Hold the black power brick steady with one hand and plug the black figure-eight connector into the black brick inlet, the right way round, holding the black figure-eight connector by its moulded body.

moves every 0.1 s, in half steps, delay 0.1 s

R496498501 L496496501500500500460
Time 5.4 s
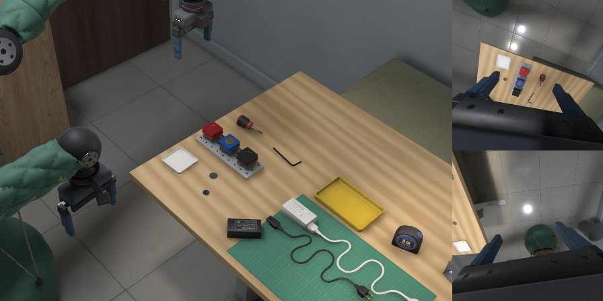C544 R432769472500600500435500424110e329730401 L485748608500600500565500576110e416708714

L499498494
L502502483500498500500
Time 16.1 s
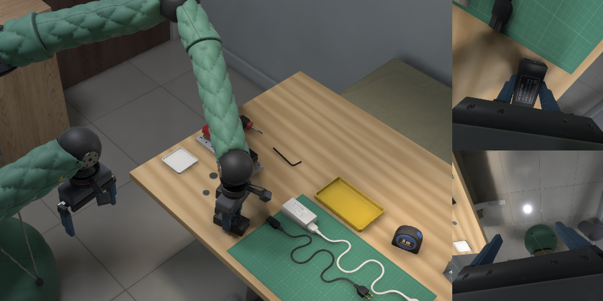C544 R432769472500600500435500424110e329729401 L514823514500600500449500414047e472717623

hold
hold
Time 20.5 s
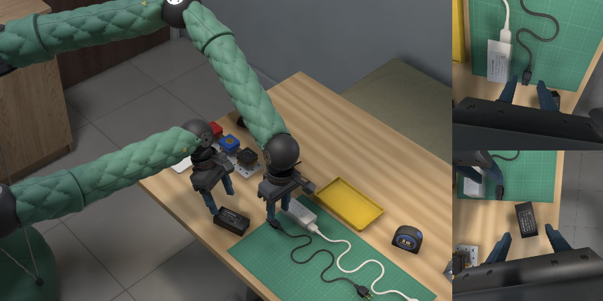C544 R508807517534592480448500414070e385743457 L544811513505600494424500435040e473718617

R498540500 L498530498500496498500e505514466
R498544500 L496534499e505514466
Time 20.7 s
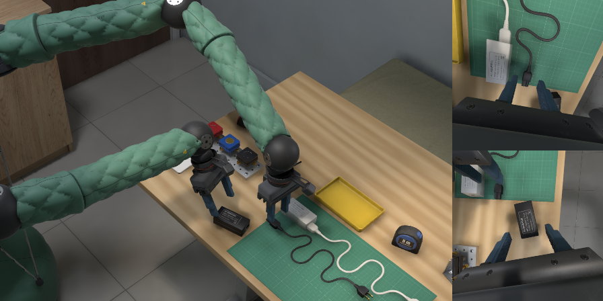C544 R508811517533592480448500414070e385746457 L544814513505600494425500434040e473717616

R496544501 L496534499500498500500e505516464
R496540501 L496530501500498500500e505514464
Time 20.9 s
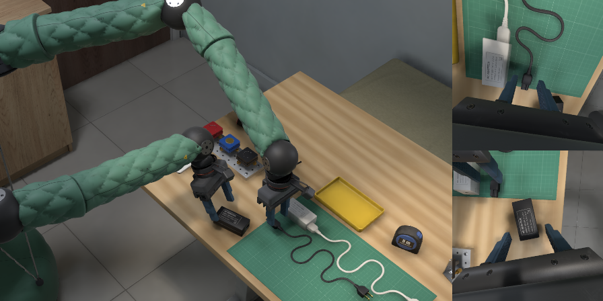C544 R508816517533592480448500414070e385749457 L544818512506600493426500433040e473717614

R496528501 L498524500e505516466
R498518500 L498514500500498498500e504516472
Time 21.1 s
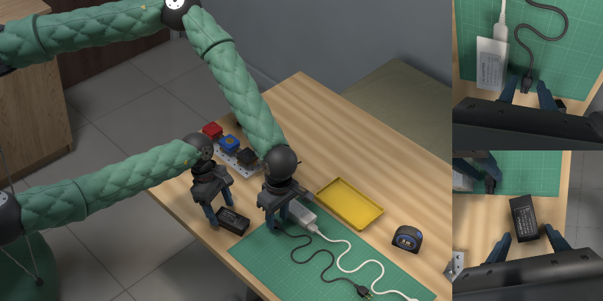C544 R508821517533592480448500415070e386751458 L544822512506600493426500433040e473717612

L496504501
L496498501
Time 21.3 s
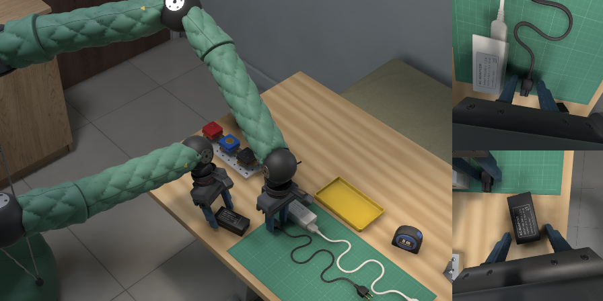C544 R508822517534592480448500415070e386751458 L544824512506600493427500432040e473716612

R496496501
R496498501500498500460 L498496500500500500460
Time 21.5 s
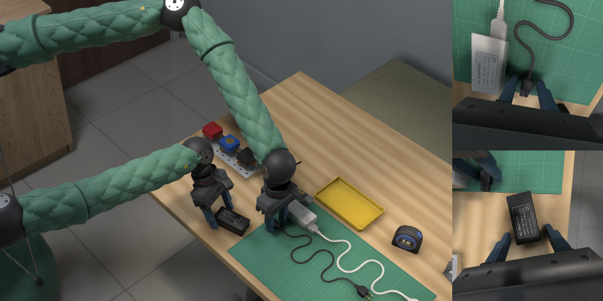C544 R508822517534592480448500414070e386751458 L544824512507600493427500432040e473716612

R498498498500498500460
R498496498500500500460
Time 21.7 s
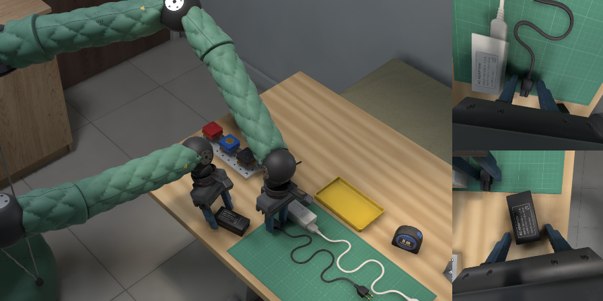C544 R508823517534592480449500414054e386752458 L544824512506600493427500432024e473717612

R496496501500502500460
R496496501500500500490
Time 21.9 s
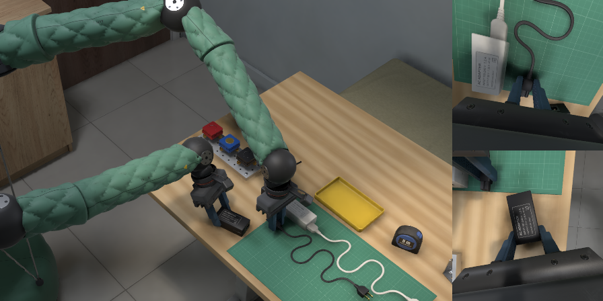C544 R508823517534592480449500414045e386751458 L544824512506600493427500432021e473717612

R498496500500500500490
R498496498500500500490
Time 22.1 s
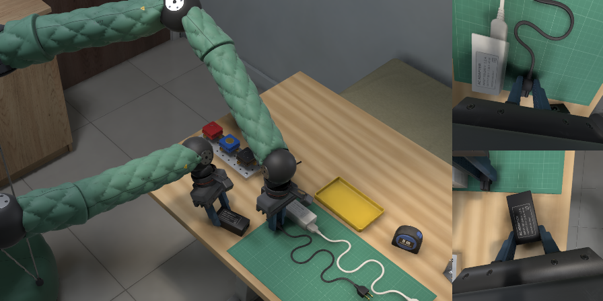C544 R508823517534592480449500414045e386752458 L544824512506600493427500432021e473717612

hold
hold
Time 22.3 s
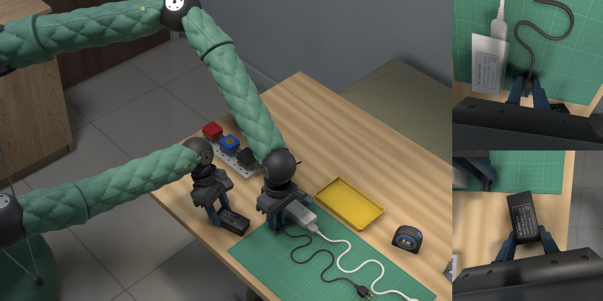C544 R508823517534592480449500414045e386752458 L544824512506600493427500432021e473717612

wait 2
L495488497500496500500
L494482493500490500500
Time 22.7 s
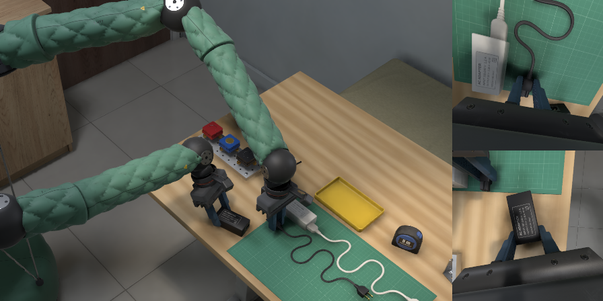C544 R508823517534592480449500414045e386752458 L544823512506600493427500431021e473716612

L490480482500484500500
L483484471500480500500
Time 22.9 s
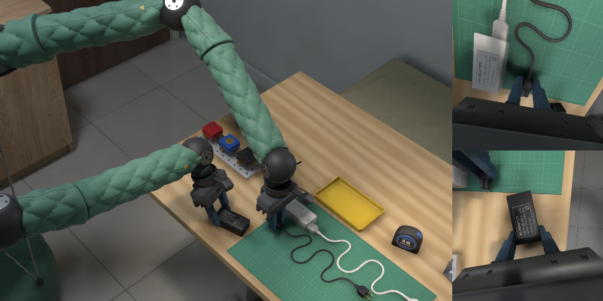C544 R508823517534592480449500414045e385752458 L544822511507600494431500428021e472715611

L476490464500480500500
L472496463500480500500
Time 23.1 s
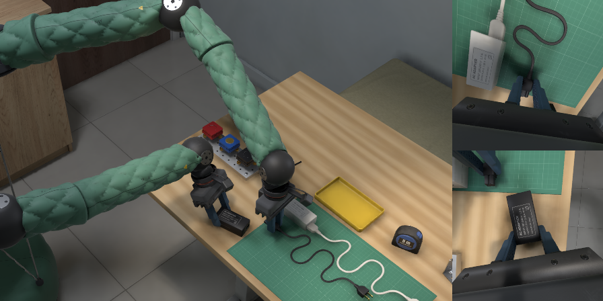C544 R508823517534592480449500414045e386752458 L542821507507600494437500423021e472714608

L469500470500480500500
L469500482500482500500
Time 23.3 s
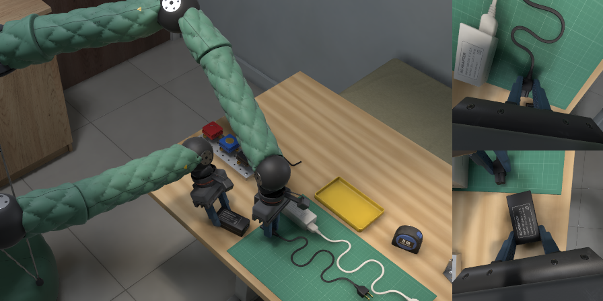C544 R508823517534592480448500414045e386752458 L539821504507600495442500418021e471713605

L474498493500486500500
L482498502500490500500
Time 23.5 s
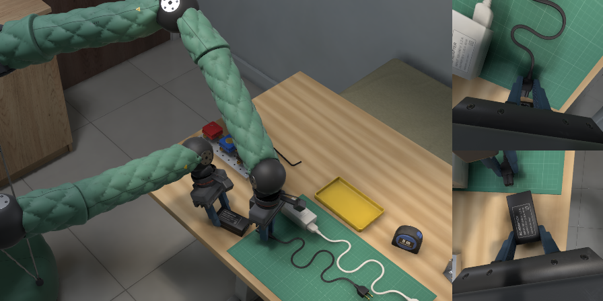C544 R508823517534592480448500414045e386752458 L536822503508600495447500415021e471712604

R497496503 L489498505
L493498504
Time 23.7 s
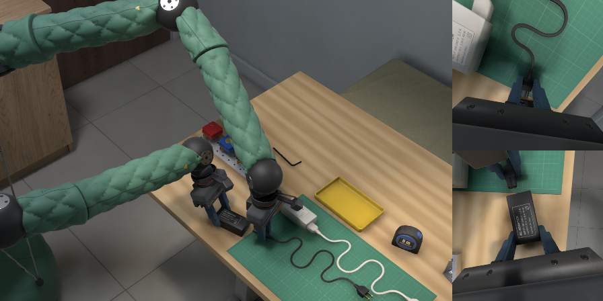C544 R508823517534592480448500414045e386752458 L535822503508600495449500414021e471711605

L494496501
R498496498
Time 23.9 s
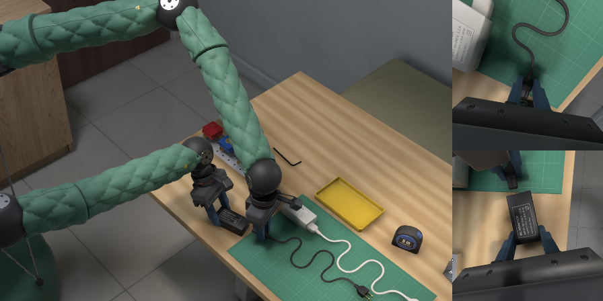C544 R508823517534592480448500414045e386752458 L535822503507600495449500414021e471711605

L496494501
hold
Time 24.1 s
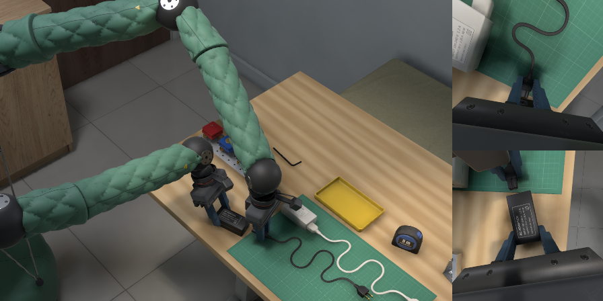C544 R508823517534592480449500414045e386752458 L535822503507600495449500414021e471711605

L496496501
hold
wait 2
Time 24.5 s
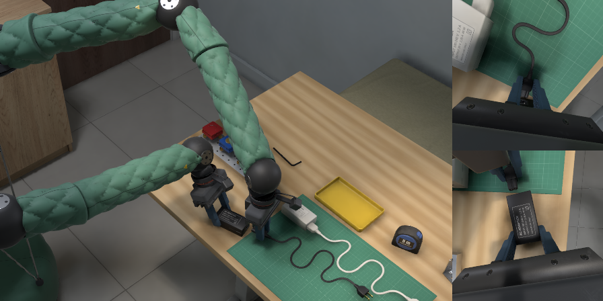C544 R508823517534592480448500414045e386752458 L535822503507600495449500414021e471711605

hold
L494496501500498500500
L491496504502494500500
L487496507
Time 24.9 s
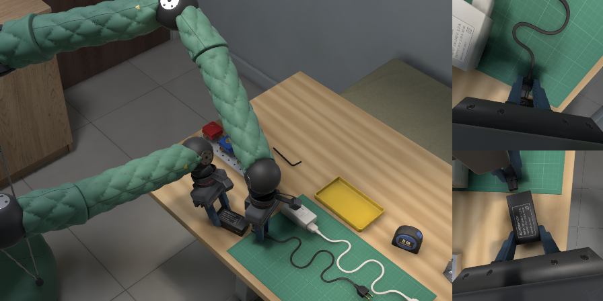C544 R508823517534592480448500414045e386752458 L534822504507600496450500413021e471710605

L485496507
L487496507
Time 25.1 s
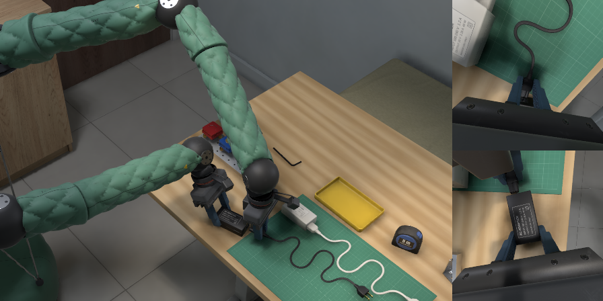C544 R508823517534592480449500414045e386752458 L533822505508600496451500413021e470710606

L491494504
L493496504
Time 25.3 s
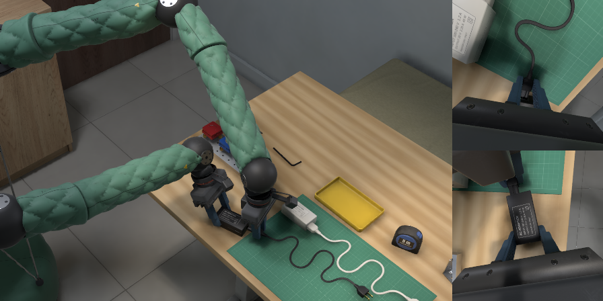C544 R508823517534592480448500414045e386752458 L532822505508600496451500413021e470709606

L495496503e505514485
Le504514483
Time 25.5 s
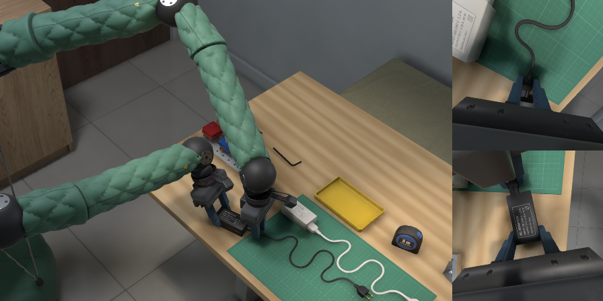C544 R508823517534592480448500414045e386752458 L532822505508600496451500413021e470709607

L496494501
L494496501
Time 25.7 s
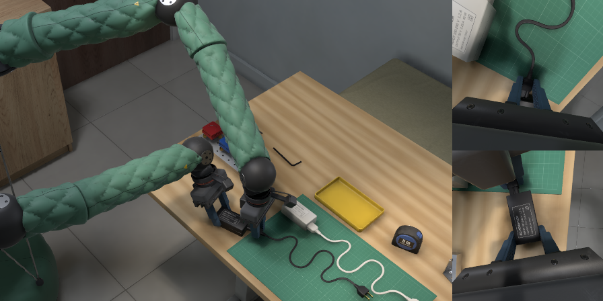C544 R508823517534592480448500414045e386752458 L532822505508600496451500413021e470708606

hold
L496496501
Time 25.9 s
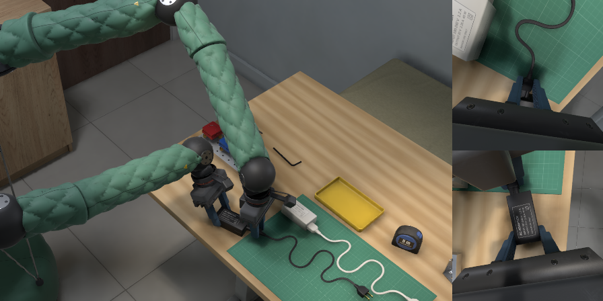C544 R508823517534592480448500414045e386752458 L531822505508600496451500413021e470708606

L496496501
L494496501
L495496503
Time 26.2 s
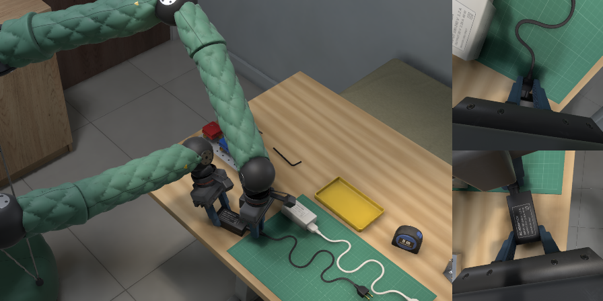C544 R508823517534592480448500414045e386752458 L531822505508600496451500413021e470708607

L493496504
L493496504
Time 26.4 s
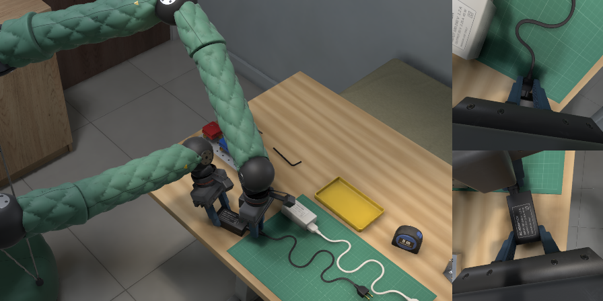C544 R508823517534592480448500414045e386752458 L531822506508600496451500413021e470708607

hold
L494496501500500502500
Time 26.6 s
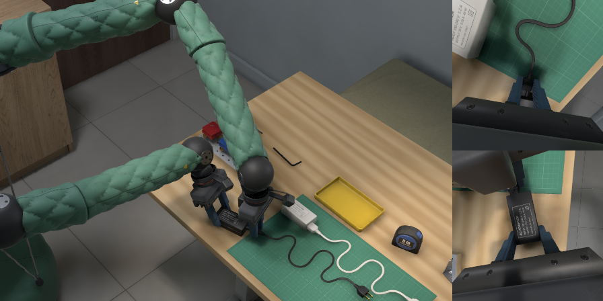C544 R508823517534592480449500414045e386752458 L531822506508600496451500413021e470708607

hold
hold
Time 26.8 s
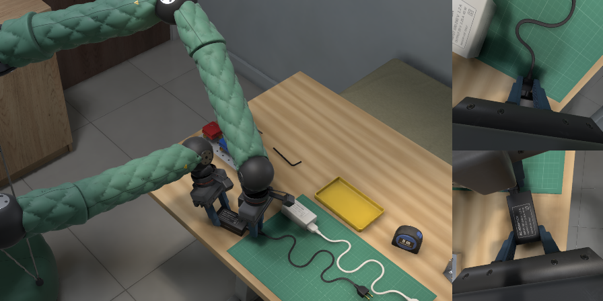C544 R508823517533592480448500414045e386752458 L530822506507600496451500413021e470708607

L494496501
L491496504
L487496507
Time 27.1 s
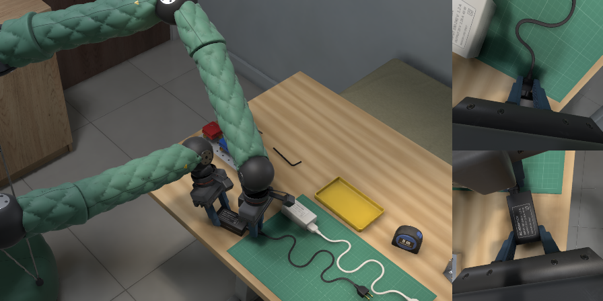C544 R508823517533592480448500414045e386752458 L530822506507600496451500413021e470708608

L485496507
L483496508
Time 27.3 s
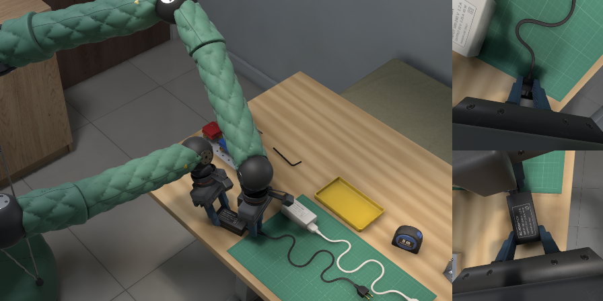C544 R508822517533592480449500414045e386752458 L530822507508600496451500413021e470708609

L483496508
L481496508
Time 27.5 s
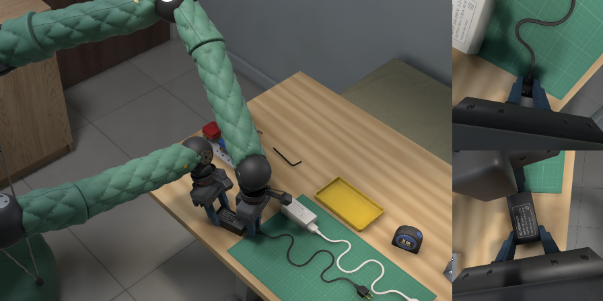C544 R508822518533592480448500414045e386752458 L529822507508600496451500413021e470707609

L479496509
L477496509
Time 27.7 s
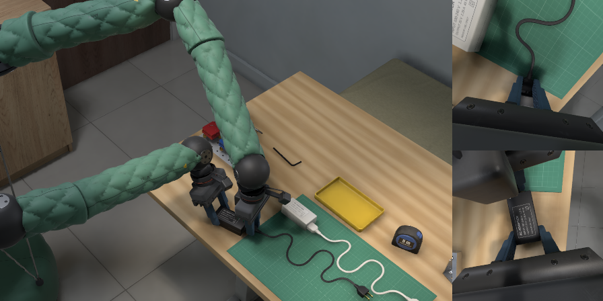C544 R507822518533592480448500414045e386751458 L528822508508600495451500413021e469707610

L477496509
L479496509
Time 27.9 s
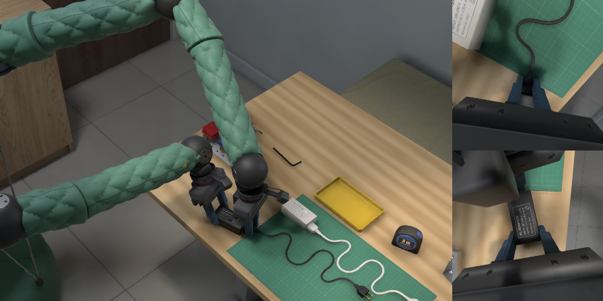C544 R507822518533592480449500414045e386751458 L527822508509600495451500413021e469706611

L481496506
hold
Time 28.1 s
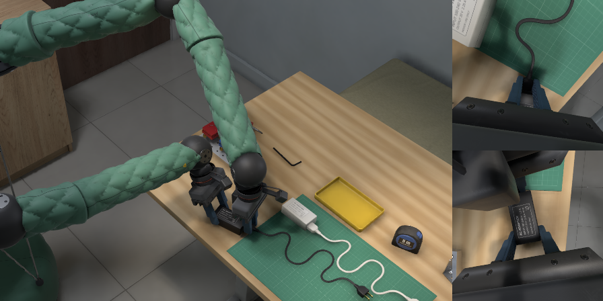C544 R507822518533592480449500414045e385751457 L527822509509599495451500413021e469706611

hold
hold
L488498501
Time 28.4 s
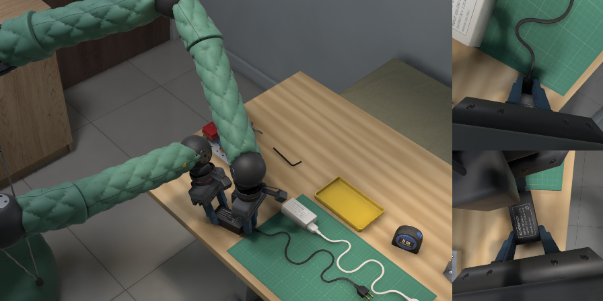C544 R507822518533592480449500414045e385751457 L527822509509599495451500413021e469706611

L493498497
L497498497
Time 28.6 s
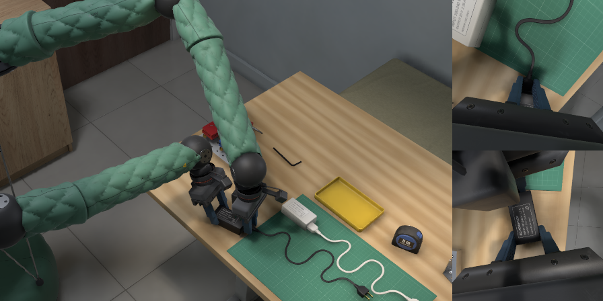C544 R507822518533592480449500414045e385751458 L527822508508600496451500413021e469707611

L501496496
L503496495
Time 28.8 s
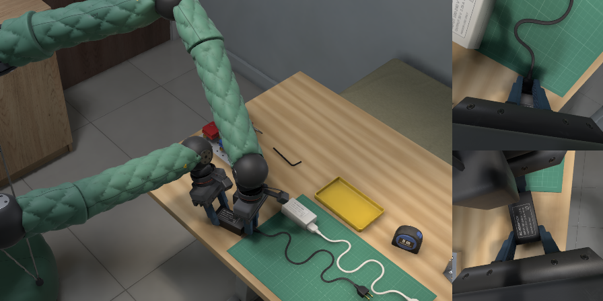C544 R508822517533592480449500414045e386752458 L528822508507600496451500413021e470707610

L505496495
L503496495
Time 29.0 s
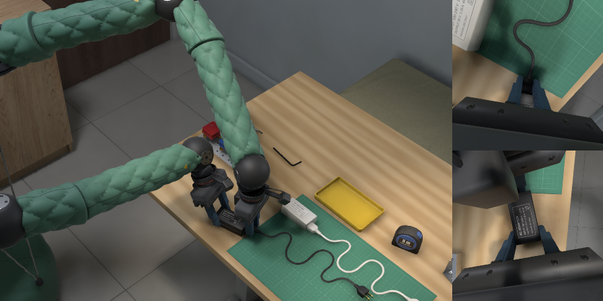C544 R508823517534592480449500414045e386752458 L528822507507600496451500413021e470708609

hold
hold
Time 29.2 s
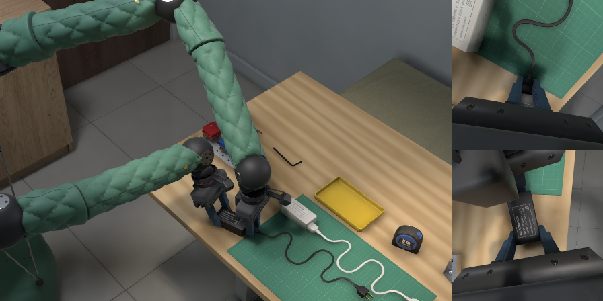C544 R509823517534592480449500414045e386752458 L528822507507600496451500413021e470708609

hold
L498496500
R495496503500500500525 L494496501500500498519
hold
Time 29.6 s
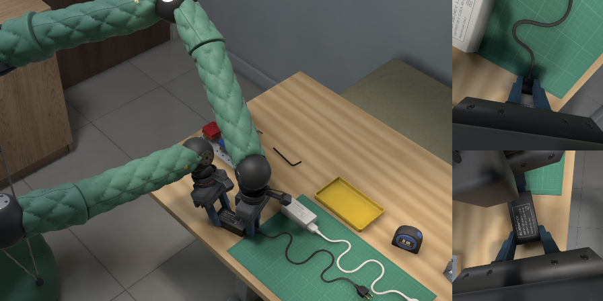C544 R508823517534592480449500414045e386752458 L528822507507600496451500413021e470708609

hold
hold
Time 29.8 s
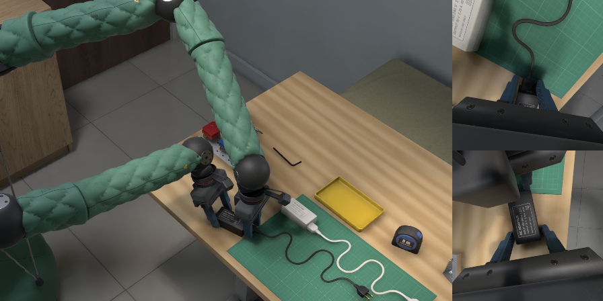C544 R508822517534592480449500414070e386752458 L528822507507600496450500413040e470708609

R498494500 L498492500
R498482500 L498480500
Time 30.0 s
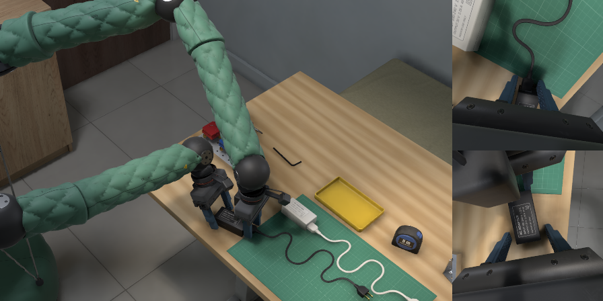C544 R508823517534592480449500414070e386752458 L528822507507600496451500413040e470707609

R496466499 L496466501
R496446499e504482509 L496446501e497492495
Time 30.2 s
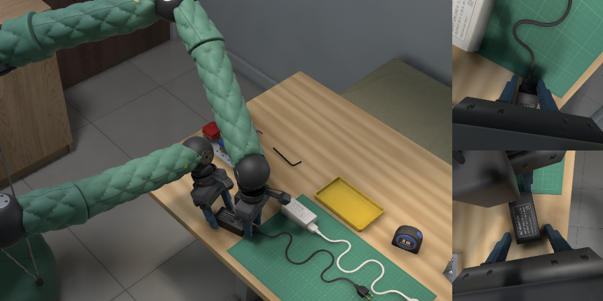C544 R508821517534592480449500414070e385750457 L528820507507600496451500413040e469706610

R496430499e505474511 L496432501e495486495
R498420500e505472511 L498422500e493486497
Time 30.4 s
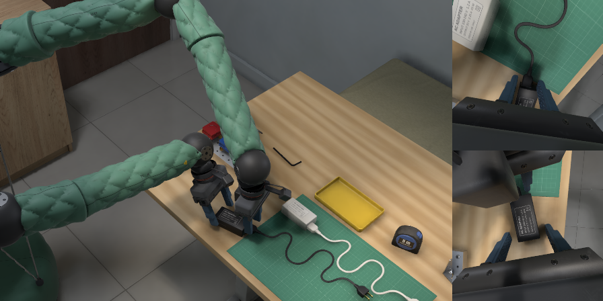C544 R508815517534592480449500414070e385746457 L528815507507600496451500413040e468703611

R496426501e505480511 L498426500e495490497
R498438498e507484515 L498438498
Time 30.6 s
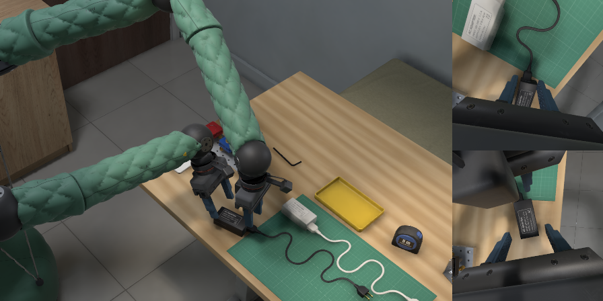C544 R508807517534592480449500414070e385742457 L528807508507600496451500413040e467700613

R498456498 L498456498
R498476500 L498476500
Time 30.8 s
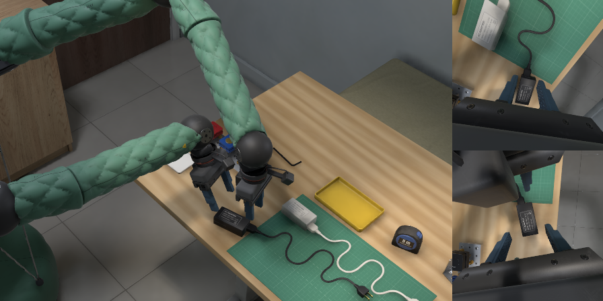C544 R508802517534592480449500414070e384740457 L528801507507600496451500413040e466698613

L498488500
hold
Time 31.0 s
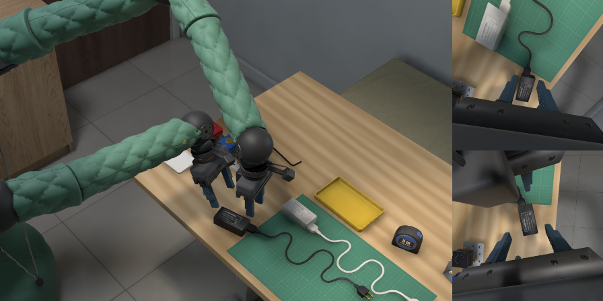C544 R508800517534592480449500414070e384739457 L528800507507600496451500413040e466698614

hold
hold
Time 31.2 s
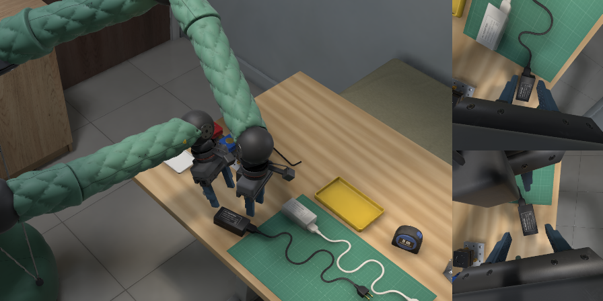C544 R508800517534592480449500414070e384739457 L528800507507600496451500413040e466698614

hold
hold
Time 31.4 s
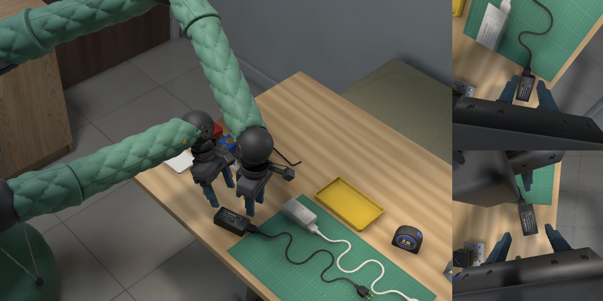C544 R508800517534592480449500414070e384739457 L528800507507600496451500413040e466698614

hold
hold
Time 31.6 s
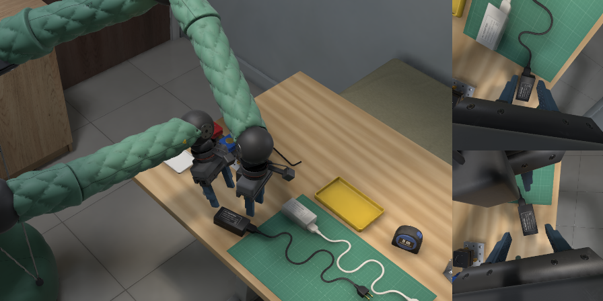C544 R508800517534592480449500414070e384739457 L528800507507600496451500413040e466698614

hold
hold
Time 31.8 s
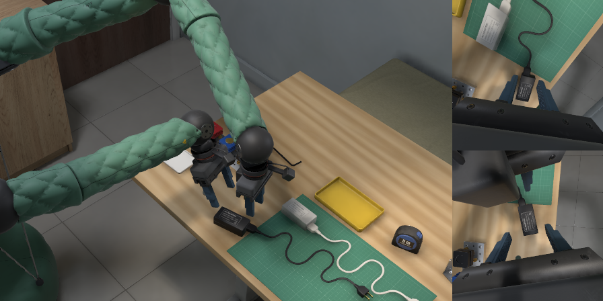C544 R508800517534592480449500414070e384739457 L528800507507600496451500413040e466698614

done
